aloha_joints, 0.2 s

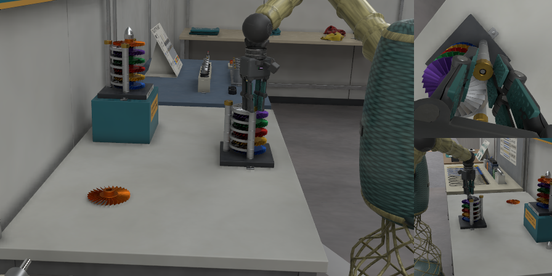R joints 141 48 48 135 -66 -70 120, 505 -180 195, -1 -1 -100, 77 64 -1, 25. Torso joints 564. Base. Camera 365 1388 579, 17 -94 -30, -98 -19 3
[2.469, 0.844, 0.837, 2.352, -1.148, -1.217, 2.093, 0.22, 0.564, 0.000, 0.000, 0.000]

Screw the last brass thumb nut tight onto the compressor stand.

[2.519, 0.809, 0.777, 2.352, -1.126, -1.171, 2.509, 0.12, 0.564, 0.000, 0.000, 0.000]
